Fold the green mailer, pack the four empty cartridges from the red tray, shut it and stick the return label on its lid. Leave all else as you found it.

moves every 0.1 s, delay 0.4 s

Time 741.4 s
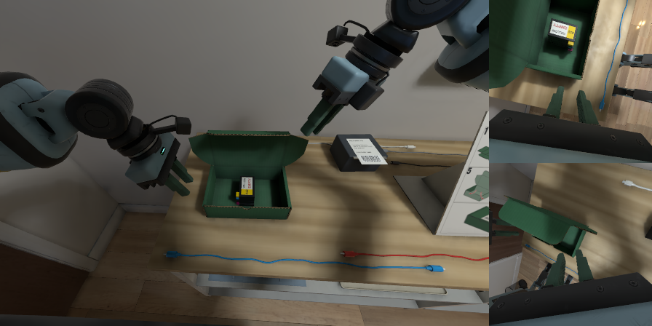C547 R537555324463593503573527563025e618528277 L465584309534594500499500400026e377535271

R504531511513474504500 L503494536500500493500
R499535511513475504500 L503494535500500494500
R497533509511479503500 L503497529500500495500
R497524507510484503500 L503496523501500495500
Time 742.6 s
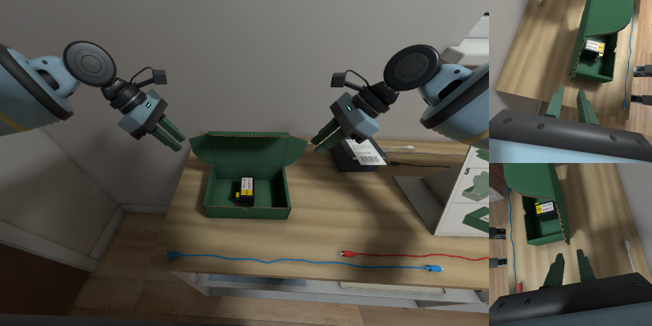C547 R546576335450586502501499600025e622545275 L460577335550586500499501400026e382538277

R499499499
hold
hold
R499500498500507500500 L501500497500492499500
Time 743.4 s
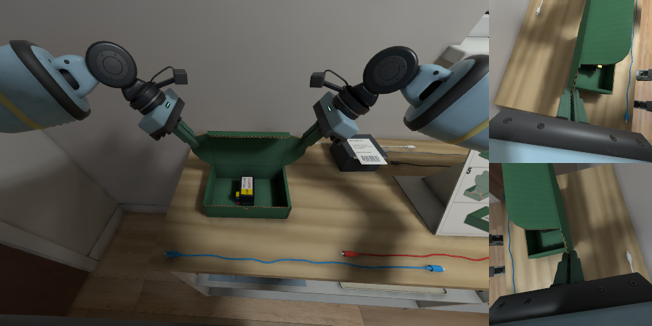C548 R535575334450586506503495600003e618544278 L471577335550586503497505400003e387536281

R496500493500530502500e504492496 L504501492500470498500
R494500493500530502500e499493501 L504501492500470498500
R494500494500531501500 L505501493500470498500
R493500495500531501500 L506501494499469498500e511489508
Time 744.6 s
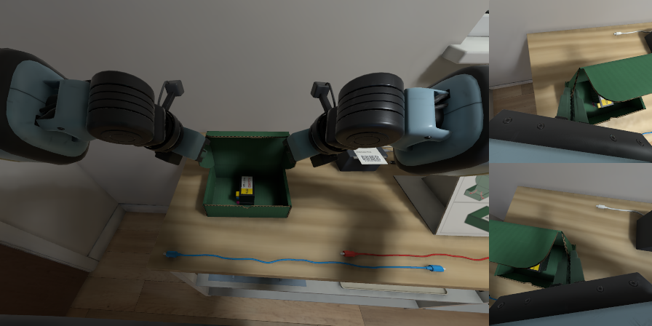C547 R529576326486584553596498528003e610538283 L476577327517584552594502467003e393528284

R498501500500505500500e494500503
R500500500
hold
R501500500500499500505 L500501500500501500504
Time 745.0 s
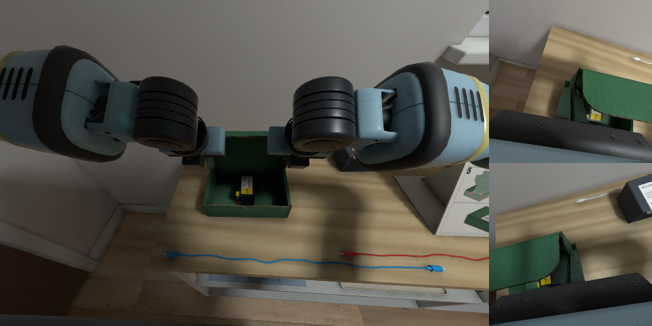C547 R526576326504584554600500492003e601536289 L479577327498584554600500503003e403525289

R502500500500493500500 L498501500500507500500
R504500500500485499504 L496500500500515501505
R506500500500477499500 L494500501500523501500
R508500500500472499505 L493500501500528501506
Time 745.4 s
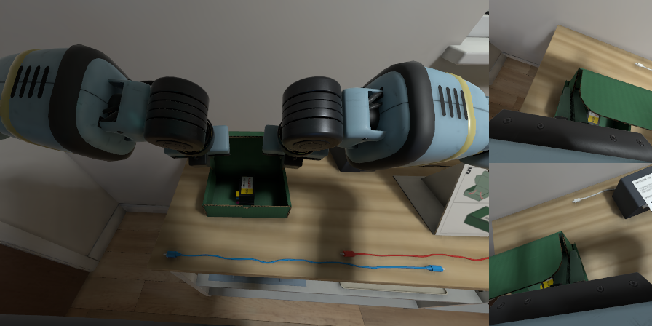C547 R525576326506584554599500487003e599536289 L480577326496584554600500508003e405525290

R508500502499470499500e532503480 L492500502500530501500
R508499502499471499504e529501480 L492498502500529501504
R510492499500474499500e524499481 L490491500500526501500
R512484494499478500500e522495481 L488483496500522501500
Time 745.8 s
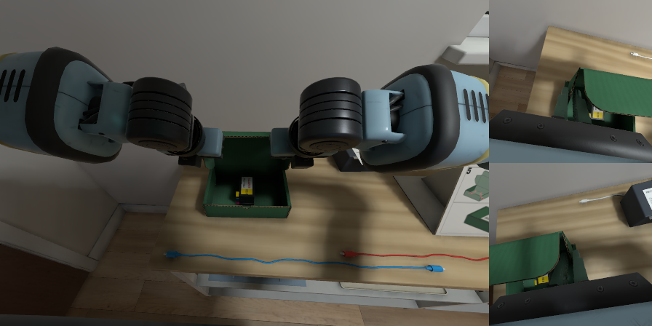C548 R528576326494584554599499513016e609538284 L478577327509584553598501482016e394528285

R513479492496489503500 L486478493496511497500
R514478493491501508494 L485478493490499493493
R512486498486510512500 L488486499485490489500
R509495502482514515496 L492495504481486487490e495502495
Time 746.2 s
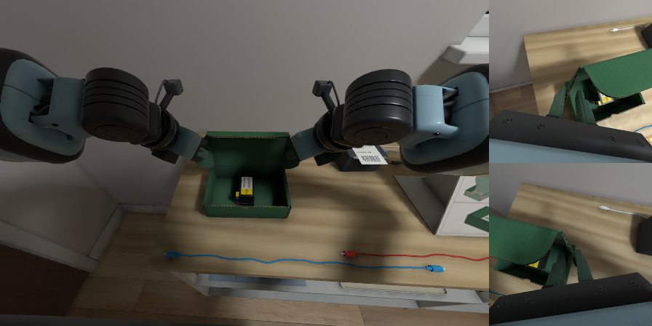C548 R531574326476584548588498548020e618538278 L474576327526584546585502448020e386529279

R507501506480516516500 L493501507479485486500e497503497
R507502507480516516500 L493501508479484485500
R508502507481516516500 L493501508479484485500
R508502507481516517491 L493502507479485485491
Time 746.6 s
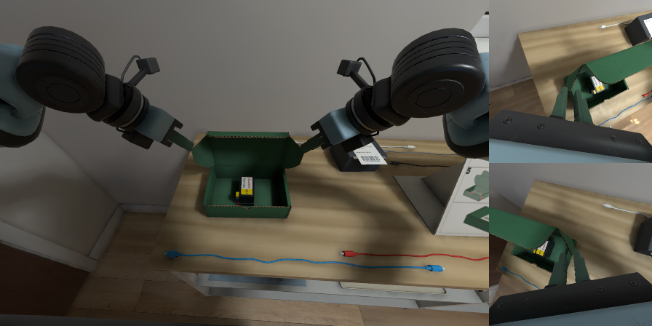C547 R537566324464587535586517547009e625537272 L468567325538586533584483448009e379529272

R506503506481516517500 L495502507479485485500
R504504507482515515500e503508496 L497504508480485486500
R498510512488510510500e497505503 L503510512487490491500
R493516516494505505500e492509508 L508515515494495495500
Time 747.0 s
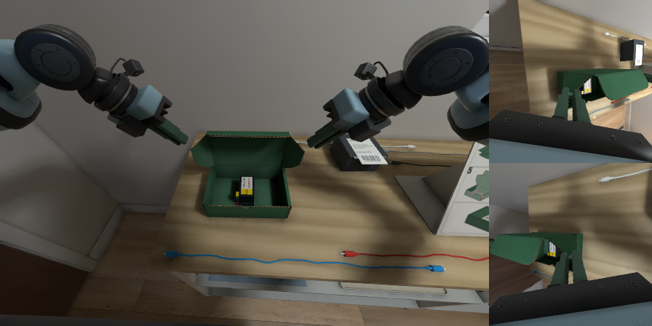C548 R540566327450584519586548517002e627541270 L465567328551584517585452479002e377532271

R494513511498502502500e493508507 L507512511
R498504504e498502502
hold
L500500499
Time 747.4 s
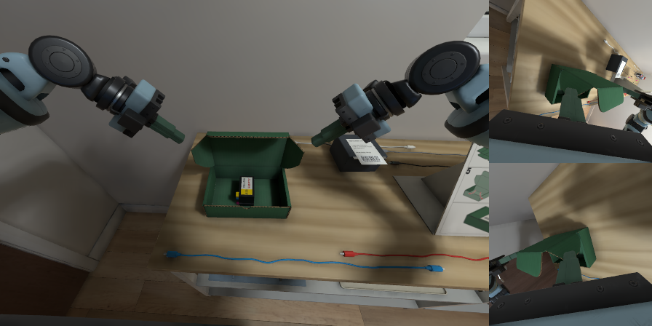C547 R541569330438578511577563490000e627544269 L464570332563577508577437506000e377536271

R498500500 L502500500
R488500501500499500500 L510501499500499500500
R479500501500498500500 L519500498500498500500
R479500500 L519500497
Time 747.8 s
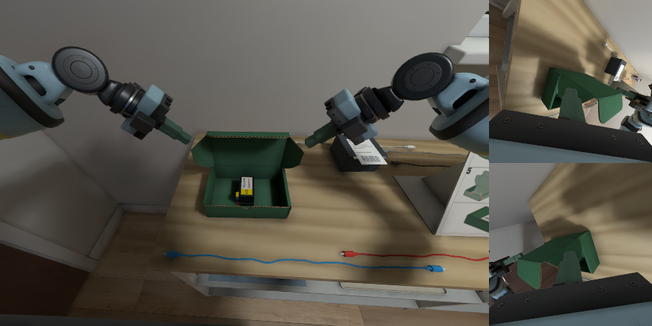C547 R539572333437577511576564487000e626546271 L466573335564576507576435508000e379537274

R484500499 L516500498
R487500499 L513500498
R489500500 L511500499
R489500500 L510500500
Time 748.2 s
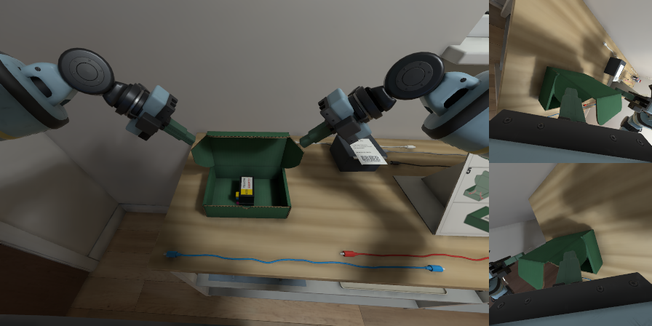C547 R534572333437577510576564489000e622546275 L472573334564576509576435510000e382537276

R491501500 L509500499
R494502495 L506501495
R495503489 L505503489
R495506482e506499494 L504505482e493498495
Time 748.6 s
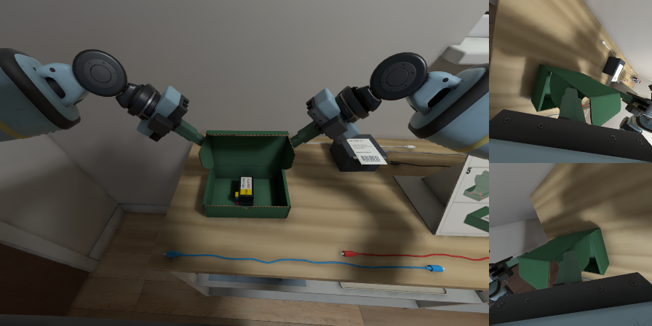C547 R529572333437577510576564489000e620546276 L476573333564577509576436510000e383537277

R495508477 L503508477
R495511475 L503511475
R495514474 L503514475
R495517475 L503517476
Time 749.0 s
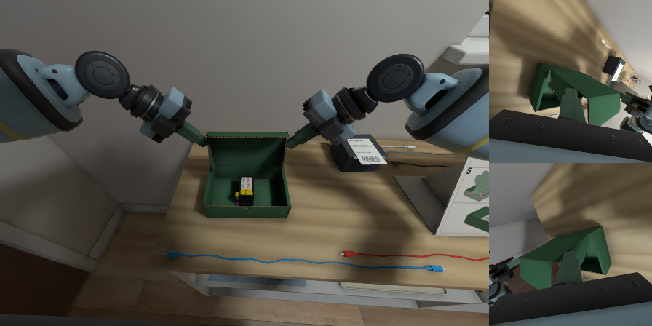C548 R528572331437577510576564488000e620546276 L477573332563577509576436510000e383536277

R495520476 L503520477
R495523479 L503522480
R495524482 L503524483
R496524485 L503523486e499505498
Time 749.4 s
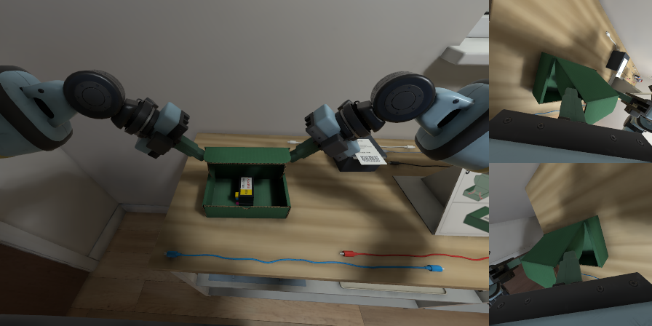C547 R528576322437577511576564489000e625547272 L477577322564577510576436510000e379537273

R496522489 L503522490
R497518492 L503517493
R497514494 L502514495
R498509497 L502508497
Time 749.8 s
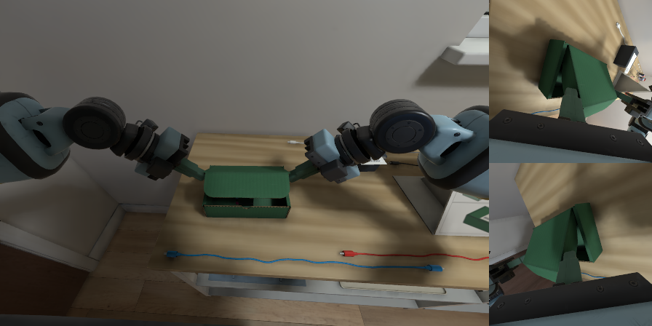C547 R527584314437577511576564488000e628550268 L477585314563577509576436510000e376540270

R498504498
hold
hold
R507499498 L496499499
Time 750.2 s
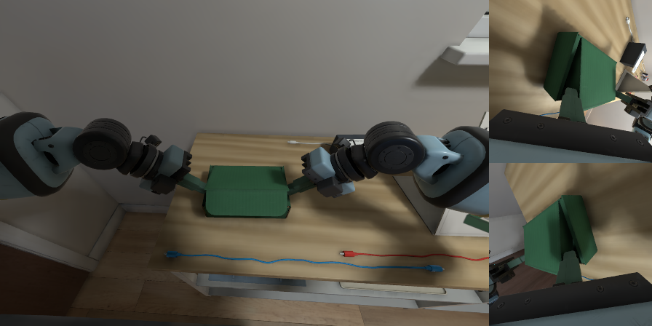C548 R527591310437577510576564489000e629554266 L478592311564577509576436510000e375542269

R516495497500499500510e510493489 L489498500
R519487497503493496507 L484496502499501501500
R516479499507486491511 L481493507498501503515
R511474500509481488500 L483490520497504508500
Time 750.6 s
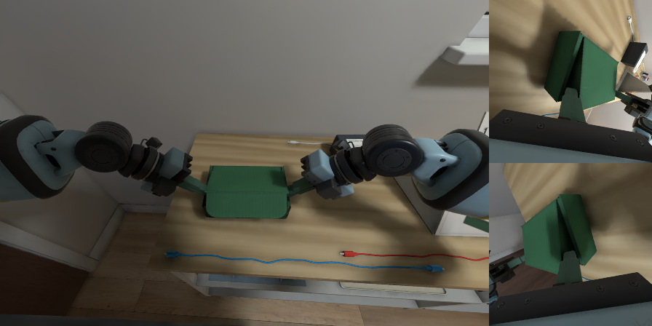C548 R527592310437577510576564489000e629554266 L478593310564577509576436510000e375543269

R508471500511478486513 L488488533495507514520
R506471501512476485500 L493487539494508516500e533481535
R506471502512476485507 L495487539494508516513e538479535
R504471501512476485500e485477516 L499488536494508517500
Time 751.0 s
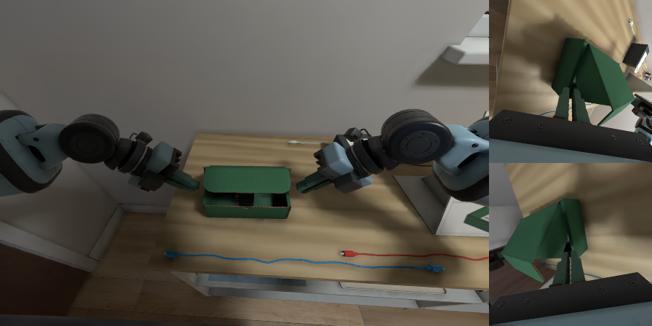C547 R534585309442581507582558504011e632549263 L470590312561579506578438510014e373542266

R501473501511476486507e484475515 L506490532494507517514
R497476503511476486500 L519494526498504516500
R492481504511476486507 L529499519502501515512
R483484506510475486500 L537502513504500515500
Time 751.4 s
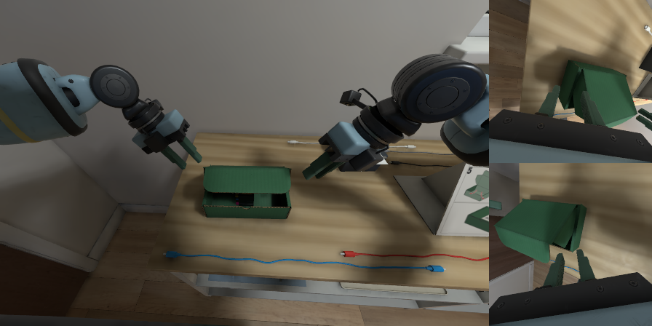C548 R537571309461592506582532547025e626539271 L467584330539591490592461503040e390533282

R476488508508475486508 L539504510504500514513
R469494511506474487500 L539507508504501514500
R464497512506474487507 L536512506504501513500
R462498512507474487500e451486521 L526524503503500508500
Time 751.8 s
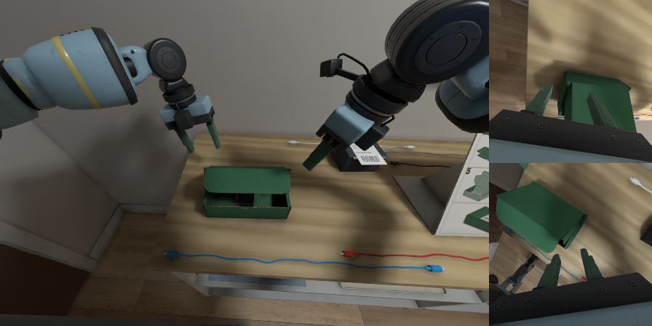C547 R533562311477597511563506577039e616530279 L478583339517598489598482500066e411528293

R462498512507474487504e453485516 L513534500e517513504
R468499510506478489500e460488511 L504534499
R475499508505483492500 L502526499
R487500504503491496500 L500516498
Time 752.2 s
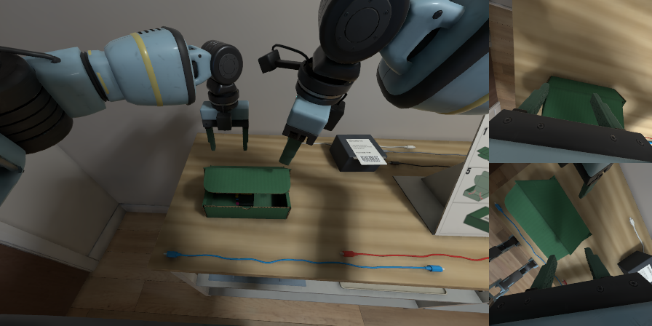C547 R519560315492599515528488595054e596524289 L493589342500600493600500499079e432528298

hold
R500500500500500500500 L500500500
hold
hold
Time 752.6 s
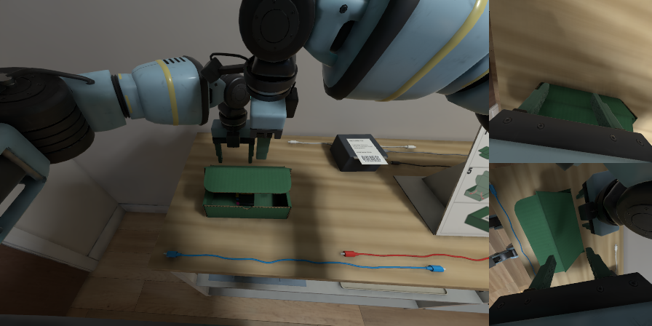C548 R508560318500598521501479598058e583520292 L494600341500600493600500499079e433533299

R500524489 L500501498
R500545479500501500500 L500502496500501500500
R500541482 L500502495
R499524491 L500501494
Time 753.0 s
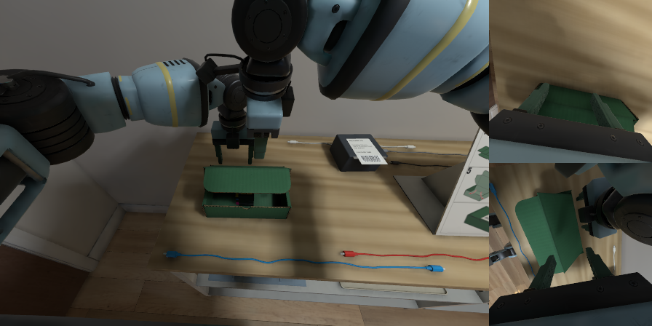C548 R508560318500598521501479598058e583520292 L494600341500600493600500499079e433533299

R499515497
R500513499
R501514502e502503500
R501515503 L500500500
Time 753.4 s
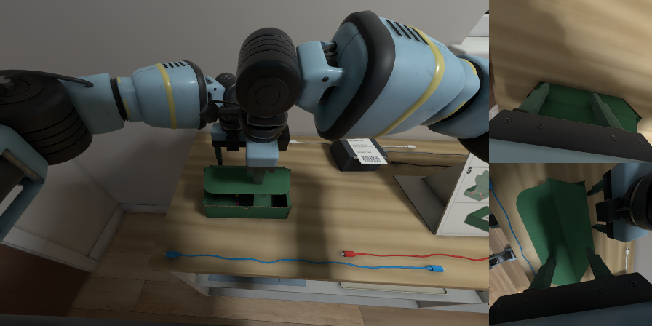C548 R508575312500598521502479598058e585528293 L494601339500600493600500498079e432533299

R501513505
R501510507
R501508508
R501507508
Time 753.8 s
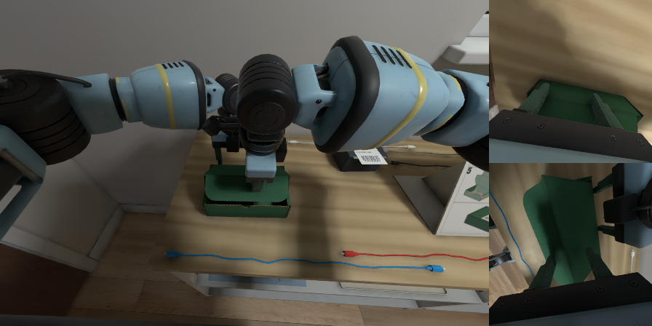C547 R508580312500598520502480598058e585530294 L494601339500600494600500498079e432533299

R501509505
R500512501
R500513499
R500513499
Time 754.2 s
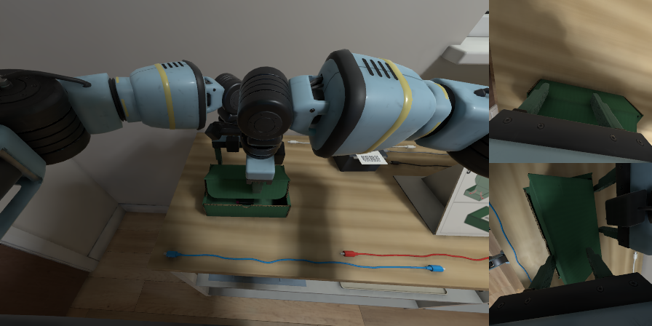C547 R508583314500598520502480598058e585532294 L494601339500600494600500498079e432533299

R500513499
R500512497501500500525
R500510492
R500509488500500500525
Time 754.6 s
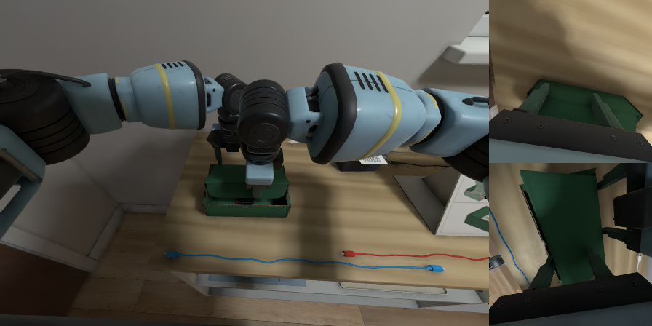C547 R508588314500598520502480598058e585535294 L494601339500600494600500498079e432533299

R500508490
R500511493
R500514496
R500514497
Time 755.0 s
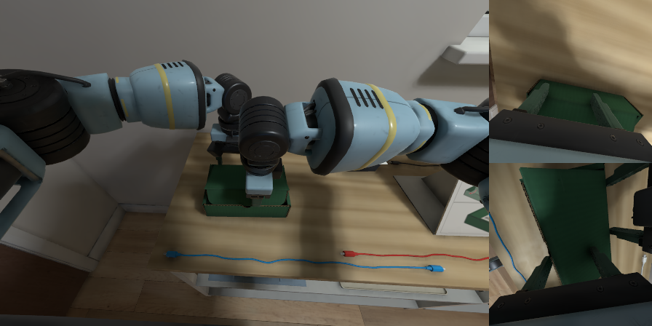C548 R508592311500598521502479598081e585537294 L494601339500600494600500498079e432533299

R500512498
R500510499
R500507500
hold
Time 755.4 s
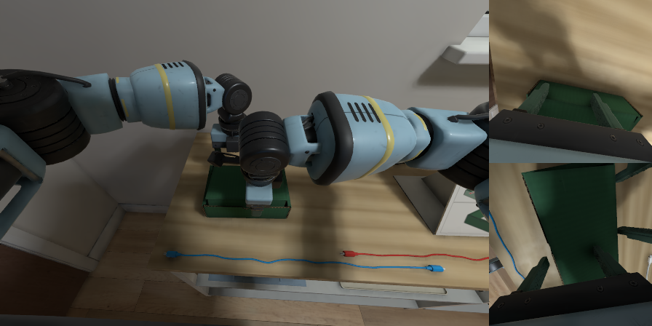C547 R508596309500598522502478598085e586539294 L494601339500600493600500498079e432533299

hold
R500491499 L500495505
R502479498e502485499 L499487509500500500497
R512468497 L494470506
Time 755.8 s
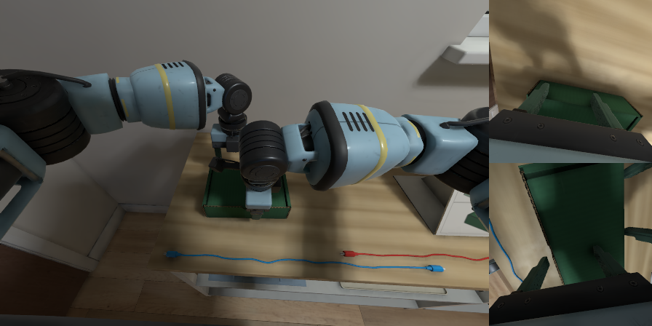C547 R508599309500598522502478598085e586541294 L494601339500600493600500498079e432533299

R525465497 L484456499501500500484
R540467498 L465462490e463476491
R551473501500500499486 L448477483502500500485e444481485
R555480510503500499500 L440486479502500500500e436488479
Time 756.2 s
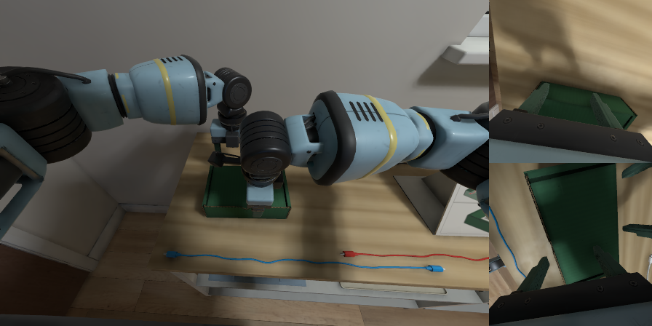C548 R509593308500598521502479598085e586539294 L494597341500600493600500498076e433532299

R555486520507500500473 L439487478502500500486e439492475
R555491527509500500500 L439488479502500500500e443494471
R553494531510500499478 L441488479502500500491e447497468
R552495533511501499500 L449490482e457499470
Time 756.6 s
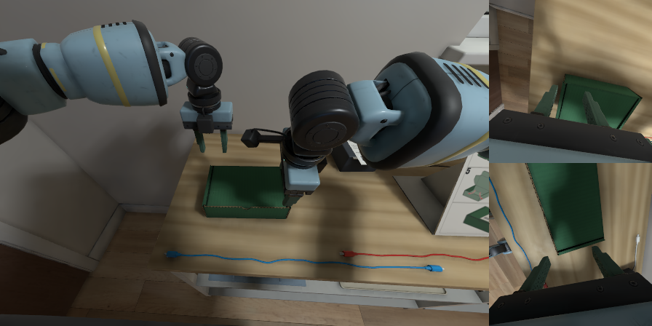C548 R527580309500598522502478598072e601532288 L477583336500600496600500498048e418523295

R550496532511501499485 L460492486
R545497527509500499500 L478497492500500501500
R534497521507500499500 L493499498
R519498512
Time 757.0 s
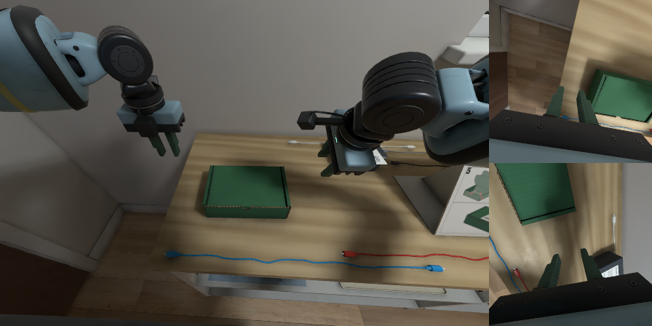C547 R550576321500594535502465594035e620532276 L452577327501600500600499498026e392520282

hold
R500500501
hold
B499500500
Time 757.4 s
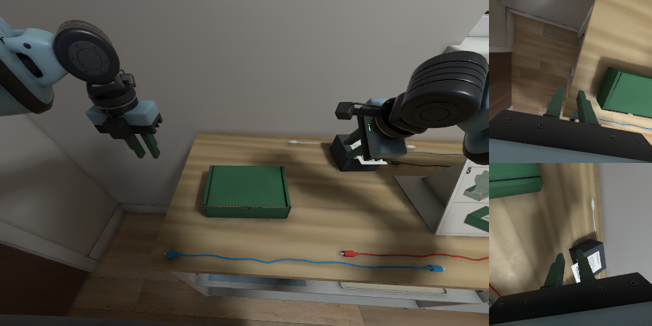C547 R567575332501589546502454589024e630535265 L444576324500600500600500498026e384521275

B490499501
B476496503
R500498496501500500500 B461494504
B454493505
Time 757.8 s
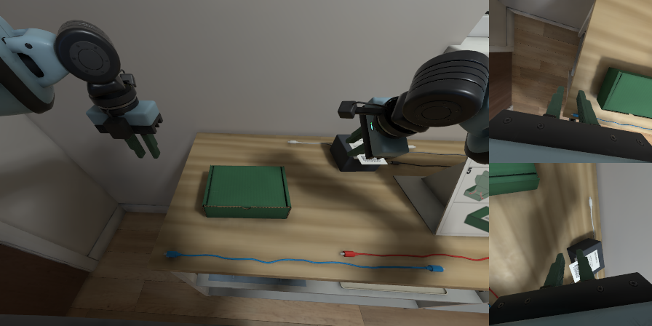C548 R567575333501589547502453588024e631535264 L444576324500600500600500498026e384520275

B455494504
B467496503
B484498502
hold
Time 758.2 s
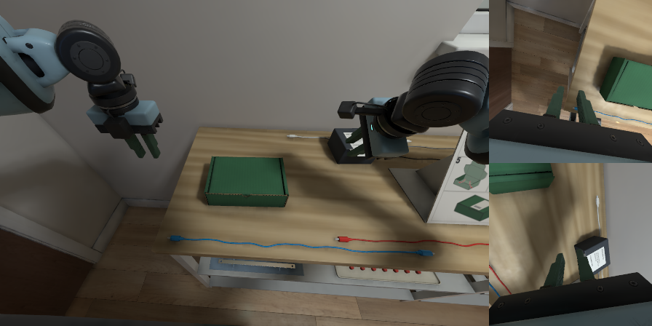C548 R567575332501588547502453588024e631535267 L444576324500600500600500498026e384521277

hold
hold
L500499498
R500499499
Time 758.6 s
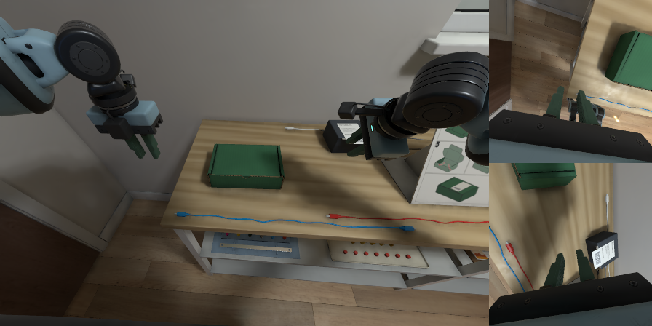C547 R567574333501588547502453588024e631535265 L444576324500600500600500498026e384521275

hold
hold
hold
R511503505507501498500
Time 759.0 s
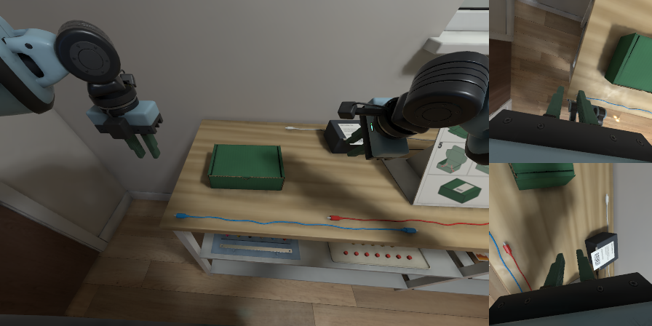C547 R567574333501588547502453588024e631535265 L444576324500600500600500498026e384521275

R524508511514503496500
R536512516521504494500
R543513520525505492500
R544515521527505492500
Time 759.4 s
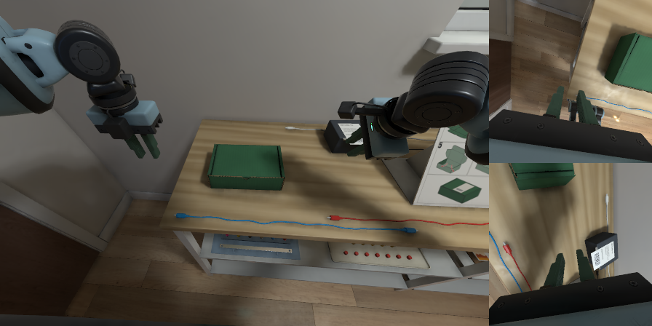C548 R567574333501588548502452588024e631535264 L444576324500600500600500498026e384521275

R539518522525504493500
R525523522515502495500
R511525521506501498500e495509508
R502516514
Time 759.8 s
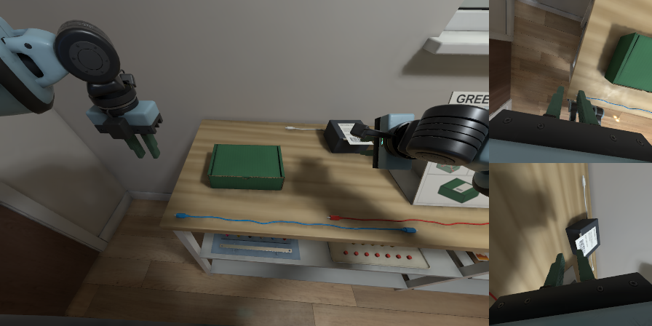C547 R583580341512568573502427568024e638541256 L444576324500600500600500498026e384521275

R500505505
hold
hold
hold
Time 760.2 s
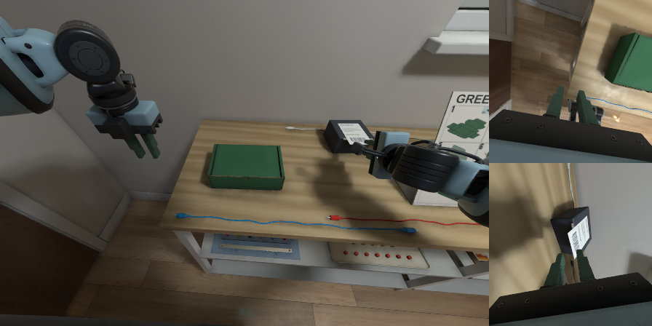C548 R592589350518552583500415553024e639547252 L444576324500600500600500498026e384521275

R501505506
R502509512
R502508518
R501505520
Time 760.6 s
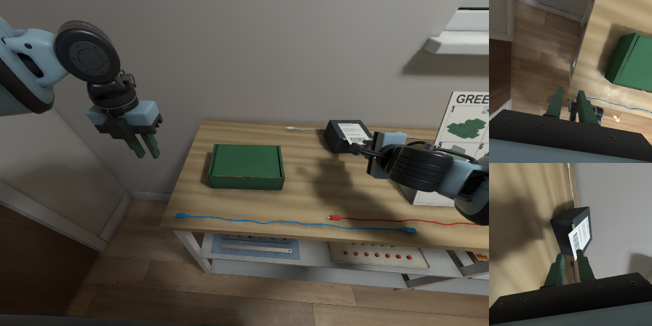C547 R592589350518552584500415553024e639548253 L444576324500600500600500498026e384521275

R500503518
R500501513500500500489
R500499507
R501498502500500500484
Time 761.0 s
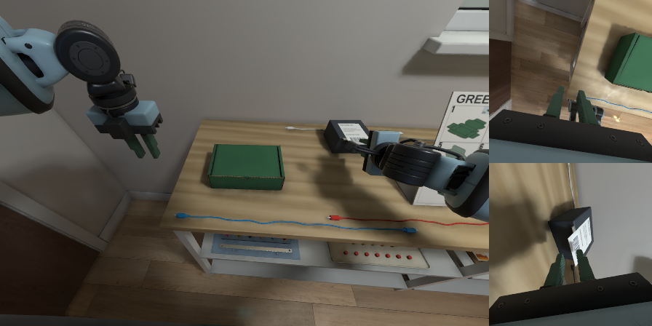C548 R592592356518552584500415553024e637549256 L444576324500600500600500498026e384521275

R500495500
R500495500
R500500498
R500501497
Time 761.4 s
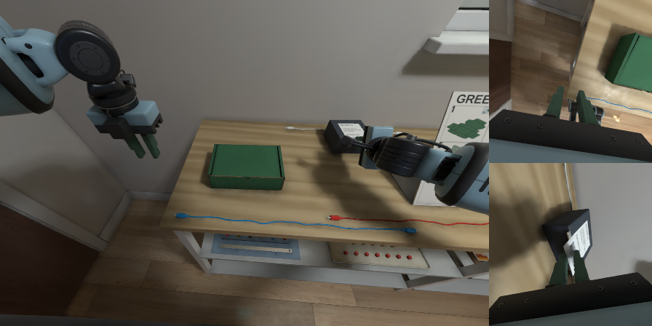C548 R592592361518552584500415553005e635549259 L444576324500600500600500498026e384521275

hold
hold
hold
R500496497
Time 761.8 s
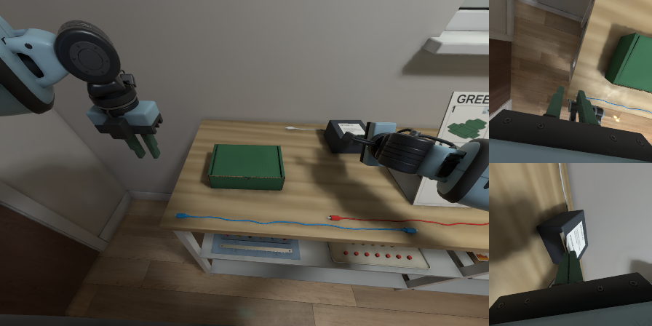C548 R592590362518551584500415552000e635549259 L444576324500600500600500498026e384521275

R500489497
R500477497
R500469492
R500465481e507484489
R499468471
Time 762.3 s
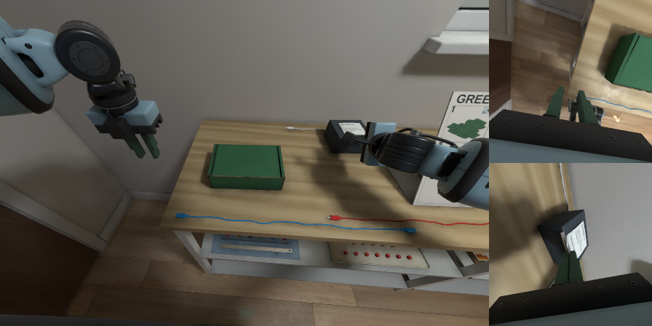C547 R592588361518552584500415553000e635548259 L444576324500600500600500498026e384521275

R500477468
R500487471
R500496483
R500499494
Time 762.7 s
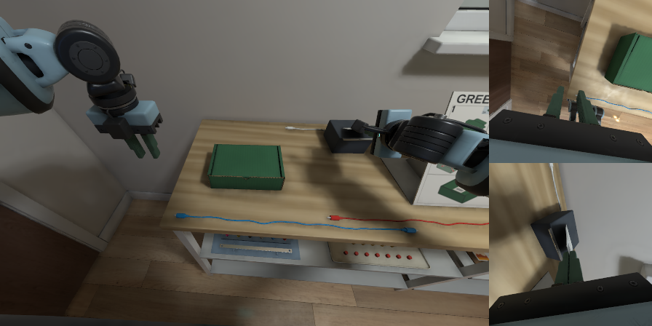C548 R592577357518552584499415553000e637543256 L444576324500600500600500498026e384520275

hold
hold
R484501499500501500500 L508502505500500497497
R465502498 L517504511500500494500
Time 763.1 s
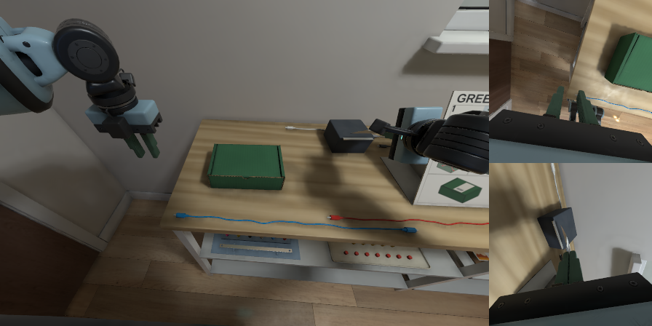C547 R592570345518552584499415553000e641541248 L444575324500600500600500498026e384520275

R449503498e478499539 L525507517499500491497
R440504497500501500500e469500547 L530508520499501490492
R435503496e461501551 L532509521500501489500
R435504496500501500500e455502550 L532509521500500488496
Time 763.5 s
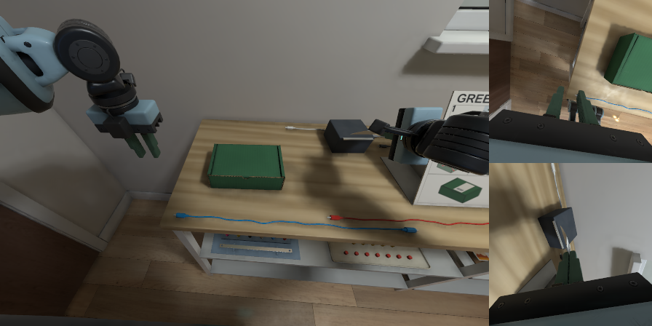C547 R588570345518552583500415553000e639541254 L446576325503600500600497498023e385521277

R436504496e448503547 L532510521500500488500
R435503496500501500500e444503543 L533508521500500488500
R435504496500501500500e440505538 L533509521500501489500
R435504496500501500500e438505532 L532508521500501489495
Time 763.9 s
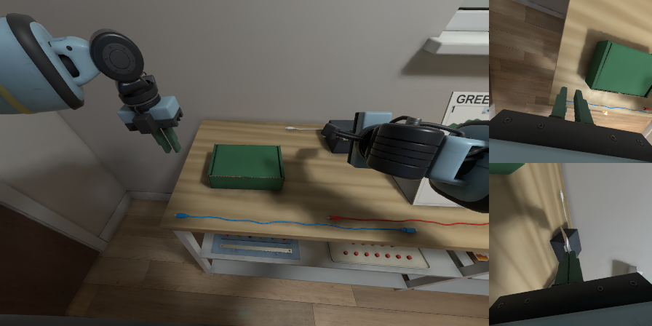C547 R562572342519552583500415553000e623542274 L459580334518598499598482497011e393526283

R435503496500501500500e436505526 L532508521500500489500
R437503496500501500500e435503520 L531509520500500489495
R445503496 L527508518500500490500
R459502497 L521505514500500492500
